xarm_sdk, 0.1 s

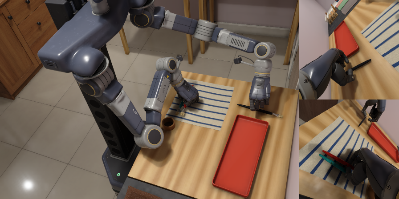R 318 43 5, -20 0 -98, 98 -1 -20, 1, tips 17 35 106, 19 57 108, 6 45 64, -10 42 57, -22 41 52. L 610 74 32, 9 0 -100, 0 100 0, 10, tips 17 -29 107, 17 -65 108, 6 -43 74, -10 -41 66, -21 -39 59. Base. Camera 655 -783 1027, -37 57 -73, 91 38 -16
right.set_servo_cartesian([317.8, 43.0, 4.7, -168.2, 0.0, 89.3])
right.set_gripper_position(11)
right.move_thumb(17.2, 34.7, 106.5)
right.move_index(18.8, 57.1, 107.7)
right.move_middle(6.5, 44.6, 64.3)
right.move_ring(-10.0, 42.5, 57.2)
right.move_little(-21.8, 41.0, 52.4)
left.set_servo_cartesian([610.4, 74.2, 31.5, 179.7, 5.0, -180.0])
left.set_gripper_position(92)
left.move_thumb(17.1, -29.0, 106.6)
left.move_index(17.5, -65.5, 107.9)
left.move_middle(6.4, -43.4, 74.2)
left.move_ring(-9.8, -40.5, 65.6)
left.move_little(-21.0, -38.7, 59.1)
base.move(0.0, 0.0, 0.0)

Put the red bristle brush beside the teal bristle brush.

right.set_servo_cartesian([317.6, 42.4, 2.2, -168.1, 0.0, 89.3])
right.set_gripper_position(0)
right.move_thumb(17.5, 37.9, 105.2)
right.move_index(18.6, 53.5, 106.5)
right.move_middle(6.5, 44.7, 65.0)
right.move_ring(-10.1, 42.7, 57.1)
right.move_little(-21.2, 40.2, 53.1)
left.set_servo_cartesian([625.4, 75.7, 30.7, 179.9, 5.9, -184.5])
left.set_gripper_position(96)
left.move_thumb(17.1, -29.1, 106.6)
left.move_index(17.5, -65.4, 107.8)
left.move_middle(6.4, -43.5, 74.4)
left.move_ring(-9.8, -40.6, 65.8)
left.move_little(-20.7, -38.8, 59.1)
base.move(0.1, 0.1, 0.0)
